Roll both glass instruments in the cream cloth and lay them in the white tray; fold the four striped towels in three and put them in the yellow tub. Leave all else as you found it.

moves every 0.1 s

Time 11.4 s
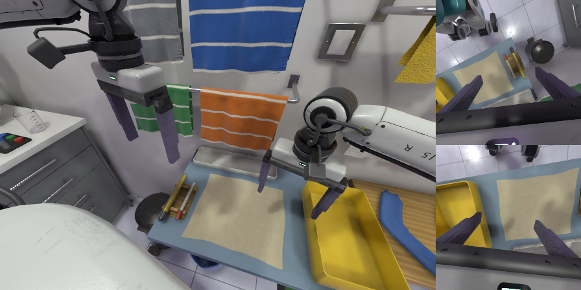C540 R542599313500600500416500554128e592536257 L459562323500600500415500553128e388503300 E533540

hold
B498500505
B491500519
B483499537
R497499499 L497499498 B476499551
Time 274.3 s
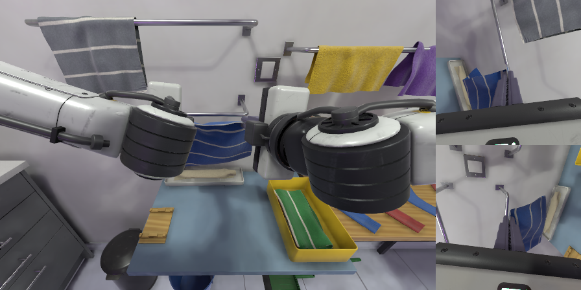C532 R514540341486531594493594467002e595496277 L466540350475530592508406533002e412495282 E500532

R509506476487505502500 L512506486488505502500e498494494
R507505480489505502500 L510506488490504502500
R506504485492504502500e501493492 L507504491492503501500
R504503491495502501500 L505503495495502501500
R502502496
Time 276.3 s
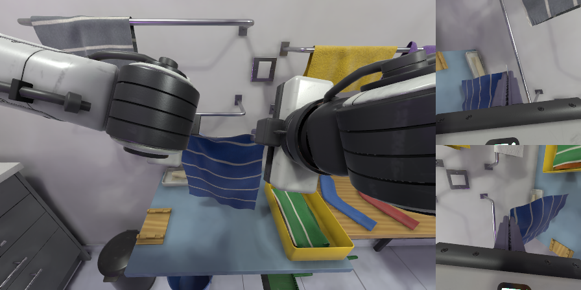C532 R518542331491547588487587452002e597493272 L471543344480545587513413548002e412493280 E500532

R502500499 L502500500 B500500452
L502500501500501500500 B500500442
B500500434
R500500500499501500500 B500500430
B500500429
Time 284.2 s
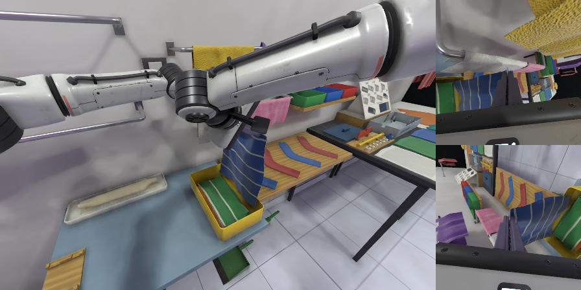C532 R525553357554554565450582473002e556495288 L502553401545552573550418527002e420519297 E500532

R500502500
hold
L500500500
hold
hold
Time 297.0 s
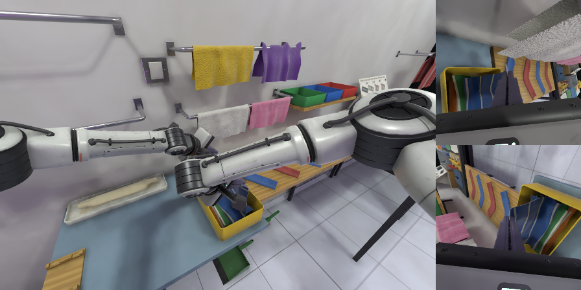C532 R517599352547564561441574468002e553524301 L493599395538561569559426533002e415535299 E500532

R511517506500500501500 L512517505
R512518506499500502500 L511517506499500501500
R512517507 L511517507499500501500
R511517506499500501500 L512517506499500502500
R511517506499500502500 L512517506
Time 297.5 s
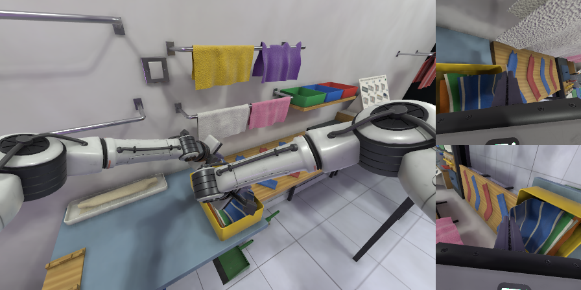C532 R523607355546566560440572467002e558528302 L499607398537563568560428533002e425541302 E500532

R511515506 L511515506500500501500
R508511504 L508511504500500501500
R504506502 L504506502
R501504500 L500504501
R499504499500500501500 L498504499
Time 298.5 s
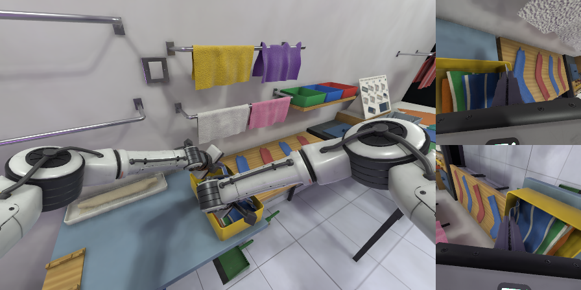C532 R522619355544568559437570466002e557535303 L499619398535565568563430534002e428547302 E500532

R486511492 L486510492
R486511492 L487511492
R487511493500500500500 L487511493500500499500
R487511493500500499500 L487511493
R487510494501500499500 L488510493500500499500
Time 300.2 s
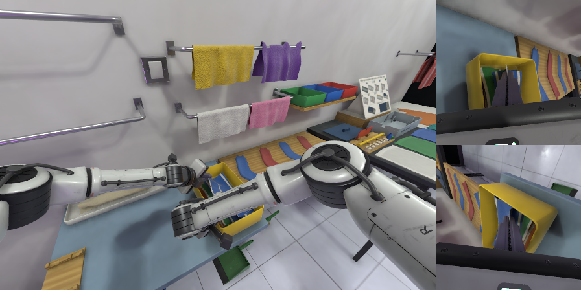C532 R510629348544567560438571466002e543544302 L486629391536564568562429534002e413553298 E500532

R499500499
L500500499
hold
hold
hold
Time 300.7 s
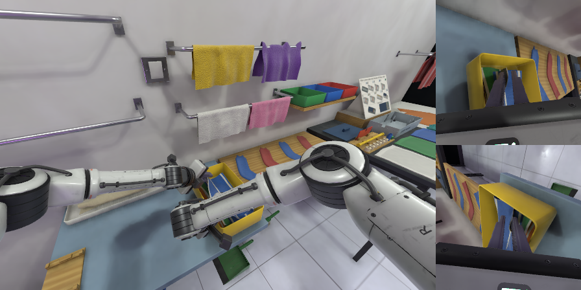C532 R509629348544567560438571466016e543544302 L485629391536563568562429534016e413554298 E500532

R500499500
R501498501 L501499501
R502498501 L502498501e504493502
R502498501 L502497501e505493503
R502497501 L502497501e502496501
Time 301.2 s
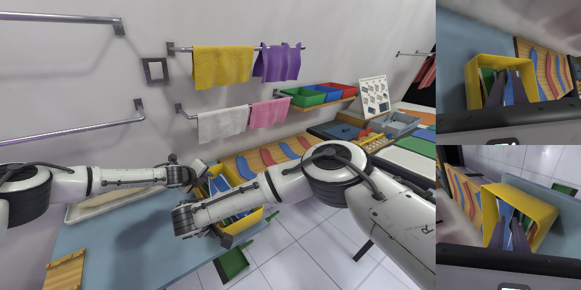C532 R510628348544567560438571466016e544544302 L486628391536563569562429533016e414552298 E500532

R499495500 L498496499e498496500
R495493498 L495493497e492496498
R492490496 L492490496
R490489494 L491489495
R489487494 L489487495
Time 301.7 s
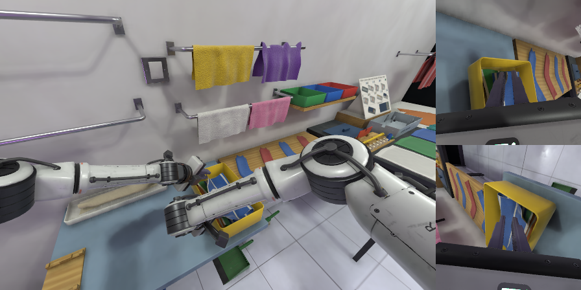C532 R506623346544567560438571466016e542541302 L483623389536563569562429534016e410549297 E500532

R488486493 L488486494
R487484494501496498500 L487485494501497498500
R487483495503492496500e489487497 L486484494502493496500
R487483494503490495500 L483483491503490495500
R487482493503490495500 L480481488504490495500
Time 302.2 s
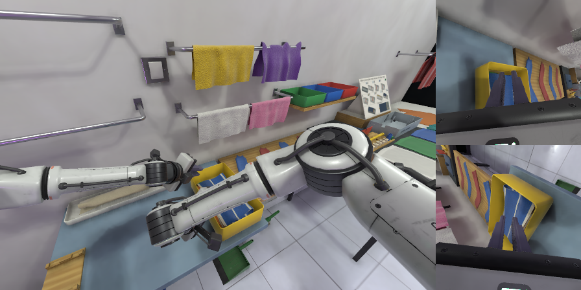C532 R499614342540562567447576462016e538536301 L475614385531559574554424537016e399548292 E500532

R487480492504491496500 L476480483504491495500
R489479490504491496500 L473480479504491495500
R490480488503491495500 L471480476503491496500
R490481489503492496500 L472481475503492497500
R492484491502494497500 L477484479503493497500
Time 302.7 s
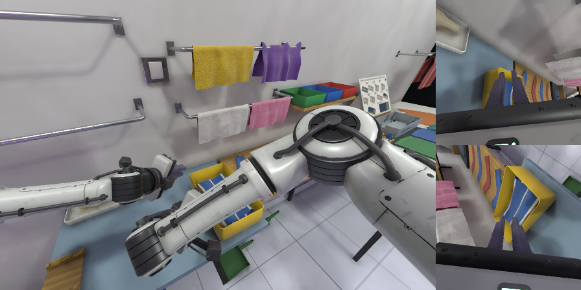C532 R493603337533555577459582459016e535529299 L460603373523551583541418540016e384550280 E500532

R495489493502496497500 L483489484502495498500
R498494496501498498500 L491495492
L497499498
hold
hold
B500500501
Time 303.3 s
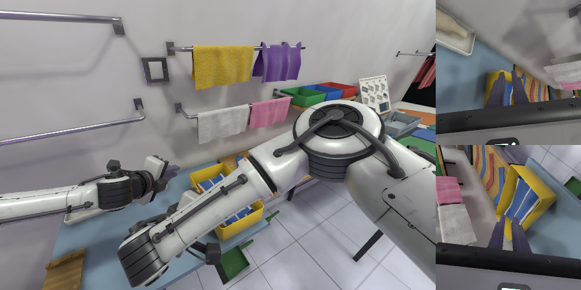C532 R493601335532553578462583459016e534527298 L456601369521550584539417540016e379550276 E500532

L500501500500500499500 B500500506
B500500515
B500500527
R499500500 L499499499 B500500538
R498500500 B500500548
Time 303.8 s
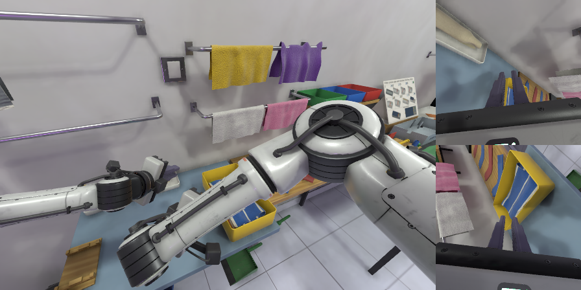C532 R492601335532553578462583459016e535527298 L456601369521550584538417540016e380550278 E500532

L499500500 B500500556
L499500500 B500500563
B500500569
R500500500500499500500 B500500574
L500500500 B500500577
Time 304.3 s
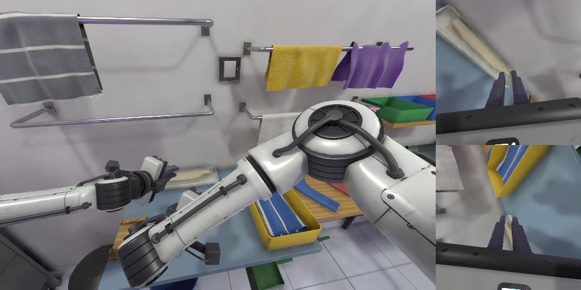C532 R492601335531553578462583459016e536527297 L456601369521550584538417540016e381550279 E500532

R500500500 B500500578
B500500577
B500500574
B500500571
B500500566
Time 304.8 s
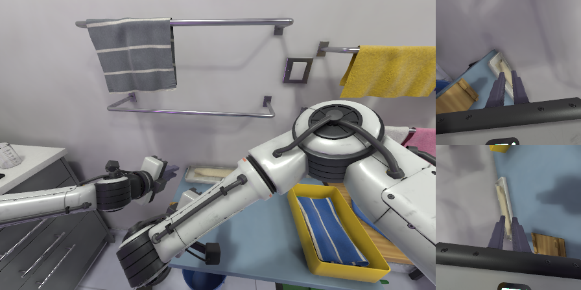C532 R492601335532553578462583459016e536527297 L456601369521550584538417540016e381550278 E500532

B500500559
B500500550
B500500541
L501500500 B500500531
R501500500 B500500520
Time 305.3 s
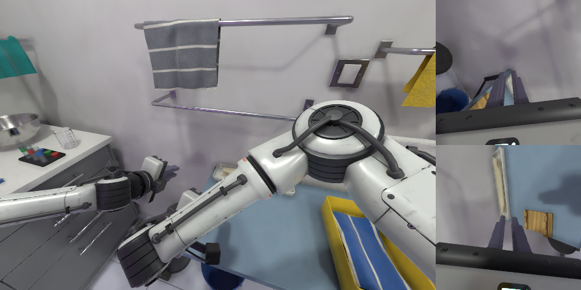C532 R492601335532553578462583459016e534527298 L456601369521550584538417540016e379550275 E500532

B500500509
L502500501
R501500500
hold
hold
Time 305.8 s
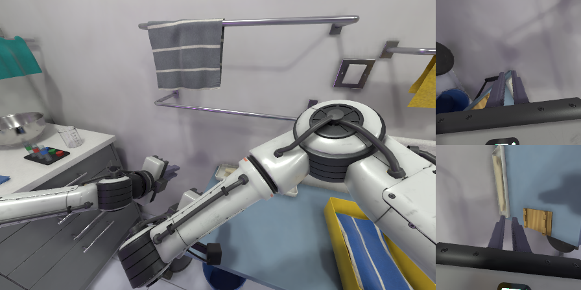C532 R493601335531553579462583459016e534527298 L457601369521550584538417540016e379550276 E500532

R500493503502499499540 L500493501502499499540
R501485507505498497540 L499485503505498497540
R501477511507497496540 L498478505507496495540
R501471514509496495540 L498472507509495494540
R501466516511495494540 L499468507510495494540
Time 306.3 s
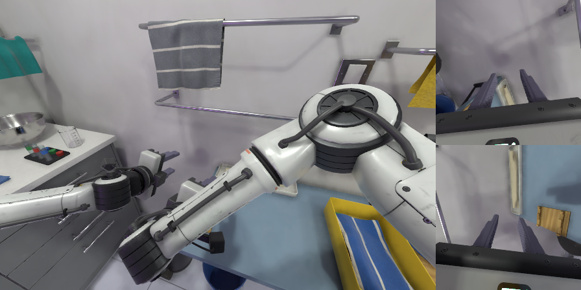C532 R493590341530541586470590467058e534522297 L456590372519538590530410532059e379552275 E500532

R501464517511494493540 L498466507511495494539
R501462517512494493529e500478492 L497464508512494493500
R501462517512495493500e499477491 L497464508512494493500
R501463517512495493500 L498464507512495493500
R500463517512494493500 L498464507512494493500e504501505
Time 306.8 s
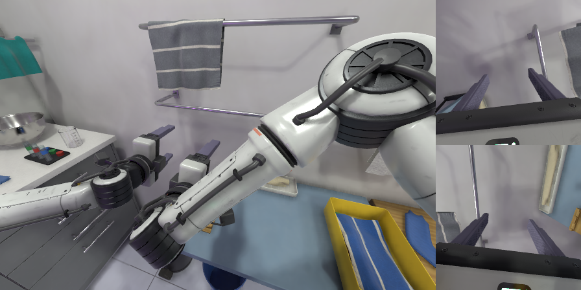C532 R493571349525520595484597484095e535511293 L455573376514518598517403515095e379554275 E500532

R500463516512494493500 L497465507511494493500
R501462516511495493500 L497464507511494493500
R501463516511495493500 L497464506512494493500
R500463516512494494500e503483491 L497465506512494493500
R500463515512494494500 L497465506512495493500
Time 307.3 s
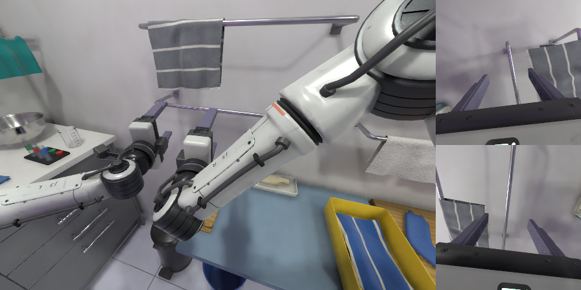C532 R493549359514493599498600507095e537502289 L453551379502493600502400492095e383555279 E500532

R500463515512494493500e510489496 L496465506511494493500
R500463515512495493500e515494500 L496465505511494493500
R500463515511495493500e513493499 L497464505512494494500e512498511
R500465514511495494500e516495501 L497467505511495494500e513497511
R499468512510495494500e516498502 L497470504510495494500
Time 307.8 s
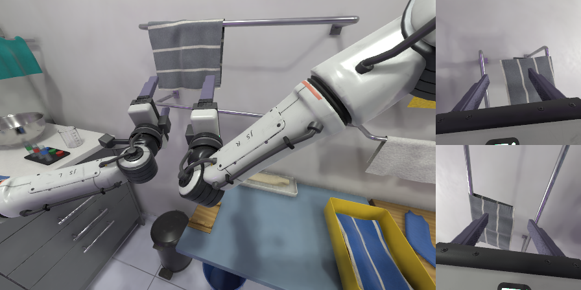C532 R493529367502471596509595528095e544497288 L451533382490472596492405472095e390555285 E500532

R500476510508496495500e515501503 L497477504508496495500
R500482507506497497500e514503504 L498483503506497497500
R500491503503498498500e509503503 L499490501
R500497501 L500497500501500499500
hold
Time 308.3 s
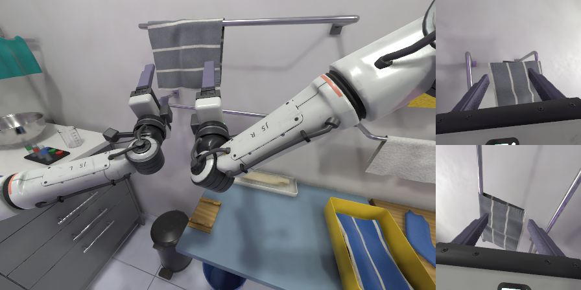C532 R493523369497465593512593535095e550498290 L450526383485466593488407464095e393555288 E500532

hold
R500500503 L500500503
R500499505 L499500506
R499499508500500501500 L499500509
R499499510e503507505 L499500512
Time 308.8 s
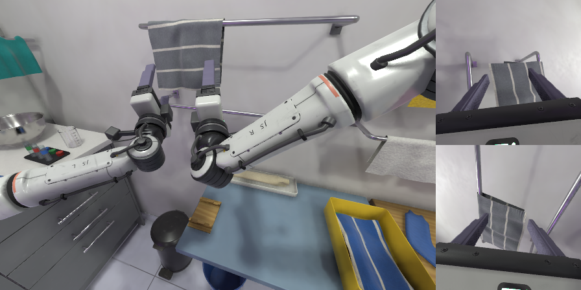C532 R493522372497464593511593536095e550498290 L450526386485466593488407464095e394555288 E500532

R499499512e506510507 L499499514
R500499513e507510507 L498499515
R500498513e507512508 L498499515
R500498514e508513508 L498499515
R500499515 L499499516500500501500
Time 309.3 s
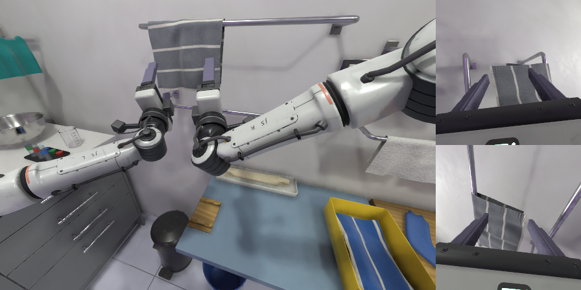C532 R493521379498464593511593536095e554504294 L449525395485466593489407464095e397554290 E500532

R500499514 L498498515
R500497512 L498497513
R500495511e503506504 L499495511
R500495508e506507504 L499495508
R501496505500500500460e505506503 L500496506499500500460
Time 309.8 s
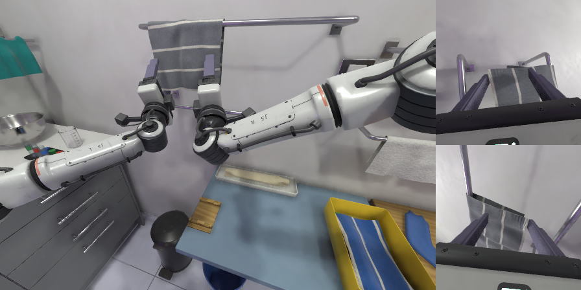C532 R493520385498465594511593535095e555508296 L448524401485466593489407464095e399553292 E500532

R500497502501500500460e503504502 L500498503499500500460
R499500500500500500460 L499499500500500500460
R499503499500500500500 L499502498
R499503498500500500460 L499504498
R499504497500500500460 L499504498500500500460
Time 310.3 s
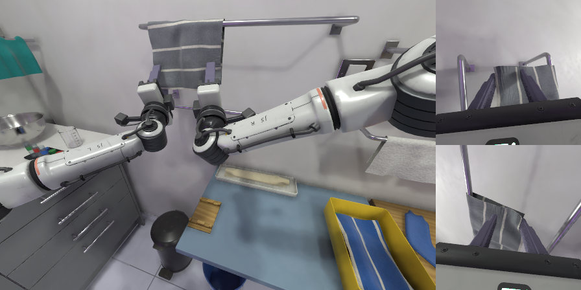C532 R492520385498464593511593536055e556509296 L448524401485466593489407465057e399553292 E500532

R499504497500500500460 L499504497500500500490
R499504497500500500460 L499504496500500500490
R499504497500500500460 L499504497500500500460
R499504497 L499504498500500500460
R499503498 L499503498500500500490
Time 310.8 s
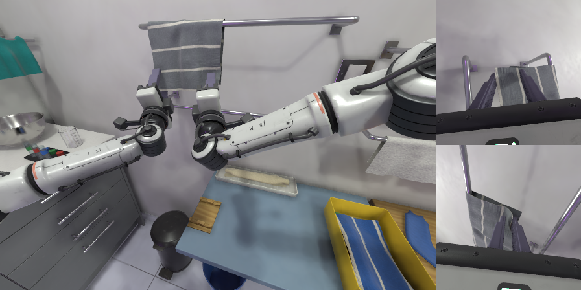C532 R492522383498464593511593536015e555510297 L447526399486466593489407465047e398555291 E500532

R499502498 L499502498500500500490
L500502499500500500464
R500501500
hold
L500500500
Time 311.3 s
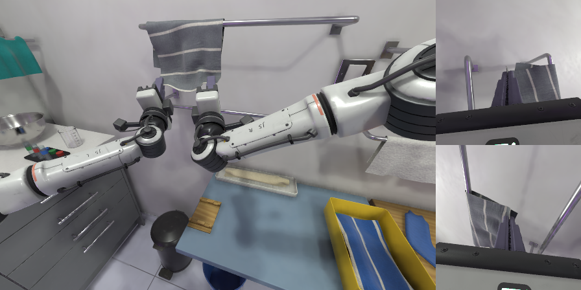C532 R492523383498464593511593536002e555511297 L447527399485466593489407465002e398555290 E500532

hold
hold
hold
hold
hold
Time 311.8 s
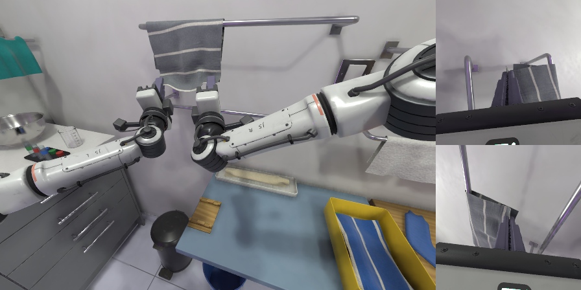C532 R492523383498464593511593536002e555511297 L447527399486466593489407465002e398555290 E500532

hold
hold
hold
hold
hold
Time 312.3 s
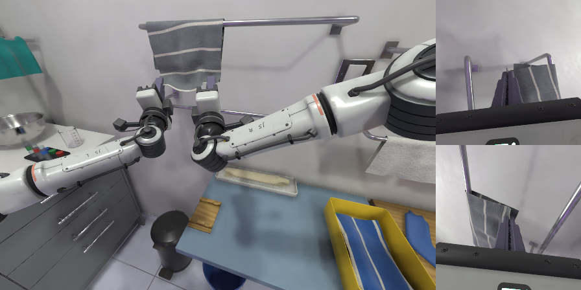C532 R492523383498464593511593536002e555511297 L447527399486466593489407465002e398555290 E500532

hold
hold
hold
hold
hold
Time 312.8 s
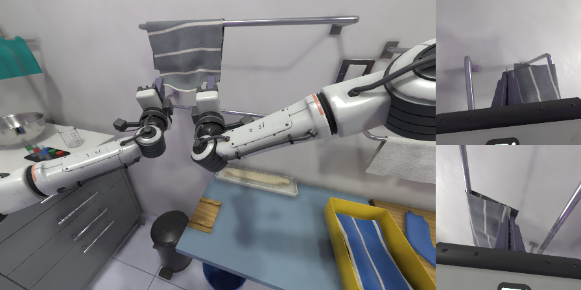C532 R492523383498464593511593536002e555511297 L447527399486466593489407465002e398555290 E500532

hold
hold
hold
hold
hold
hold
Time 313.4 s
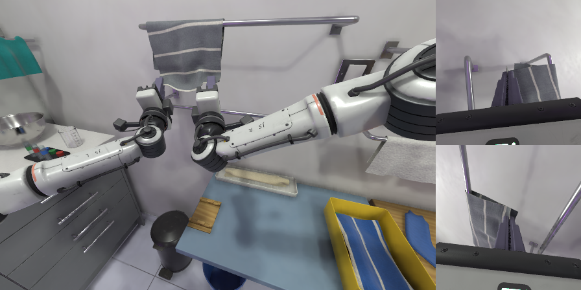C532 R492523383498464593511593536002e555511297 L447527399486466593489407465002e398555290 E500532

hold
hold
hold
R499502497497500501500 L499501497498500501500
R498505493495500502500 L497502494495500502500
R498508489492500503500 L495503490492500502500
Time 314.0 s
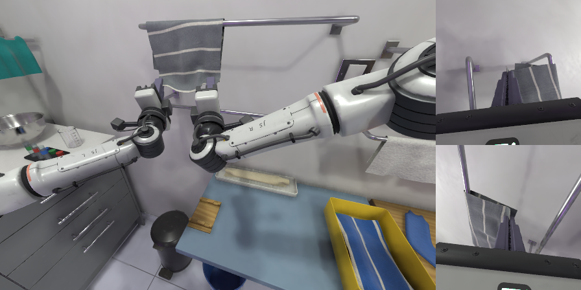C532 R491524382498468595510594532002e555510297 L447527397486469594490406468002e396554289 E500532

R497510487489500503500 L494505487489500503500
R496511485488500504500e504491495 L494506484488499504500
R496511483487500504500 L493506482487499504500e483484490
R495511481486500504500 L492506481486500504500
R495509480486500504500 L492506479486500504500
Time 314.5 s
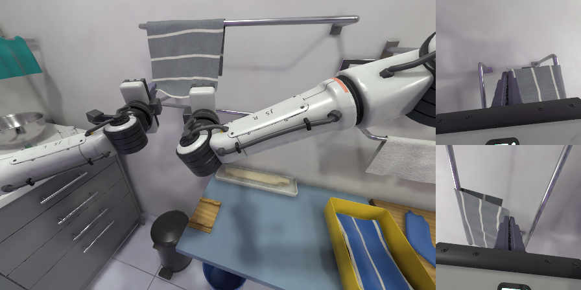C532 R489530373499490600503599510002e558506295 L443530388487491599497401490002e388547284 E500532

R494509479487500504500 L492506478486500504500
R494507478487500504500 L492505477487500504500
R494505477488499504500 L492505476488499504500
R494503476490498503500 L492504475490498503500
R493503476490498503500e501493496 L491503474490498503500
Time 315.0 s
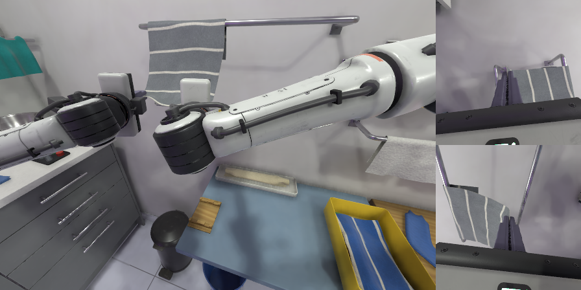C532 R486533360497513599496599487002e560503293 L439533375486512598504401513002e382541279 E500532

R492504475490499503500e499492495 L491504473490498503500
R491504473490499503500 L490503471490498503500
R491503472491498502500 L490503470490498503500
R492503472491498502500 L490503469490498503500e492487490
R491504471490498503500 L490503468490498502500
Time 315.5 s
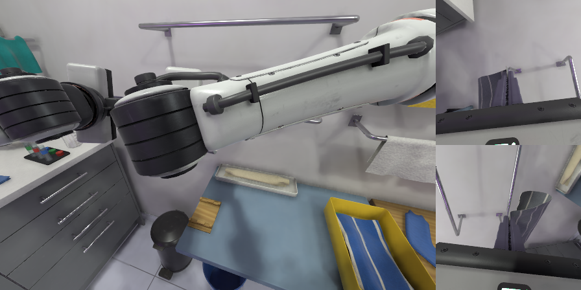C532 R482535345493530595492595469002e559500292 L434535359482529594508405531002e377536274 E500532

R491503469490499503500 L490504466490497502500
R491503469490499503500 L490504465490497503500
R491503470491499502500 L490503467490498503500
R491502472492498502500 L491502470491498502500
R493502477493499502500e496496497 L493502475493498502500
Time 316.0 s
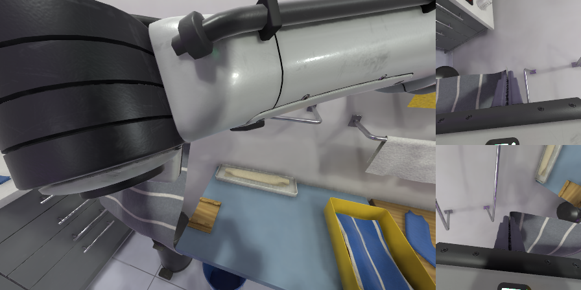C532 R477536329489546588489588453002e556499291 L429536340477544587511413548002e375531270 E500532

R495501484495499502500 L495501481495499502500
R497500492497499501500 L497500490
hold
hold
hold
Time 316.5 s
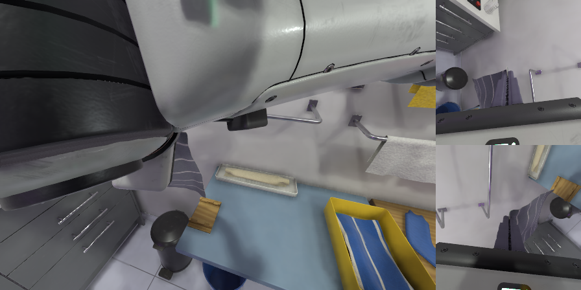C532 R476537324487550585488585448002e556498290 L427536335475548584512415551002e374530268 E500532

hold
hold
hold
B500500498
B500500492
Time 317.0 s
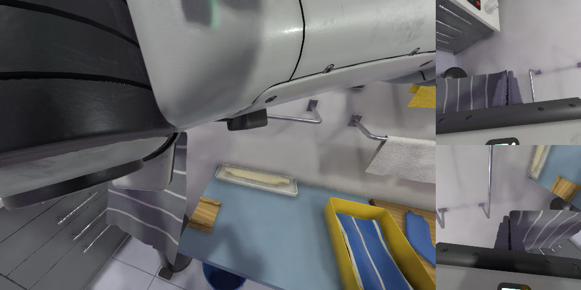C532 R476536324487550585488585448002e556498290 L427536335475548584512415551002e374530269 E500532

B500500481
B500500469
R502500500500501500500 L501500501 B500500459
L502500501 B500500450
B500500441
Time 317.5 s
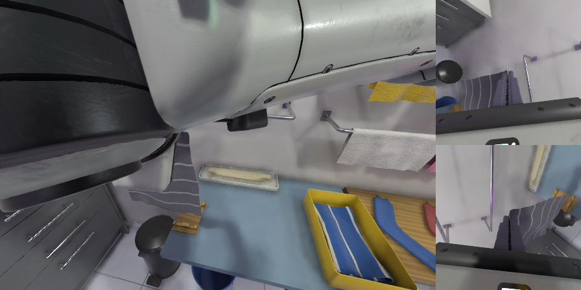C532 R476536324488550586488585449002e556498290 L428536335476548584512415551002e375530269 E500532

B500500434
R501500500 B500500429
B500500425
B500500423
L501500500 B500500423
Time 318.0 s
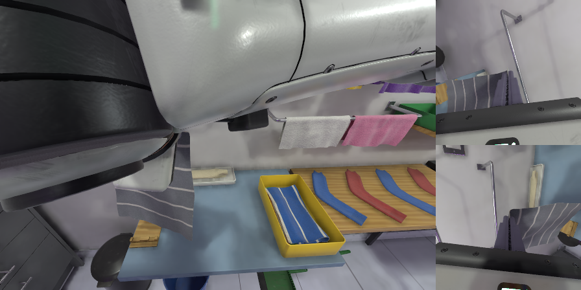C532 R476536324488550586488585448002e556498290 L428536335475548584512415551002e375530269 E500532

B500500424
B500500427
B500500431
B500500437
L499500499 B500500445
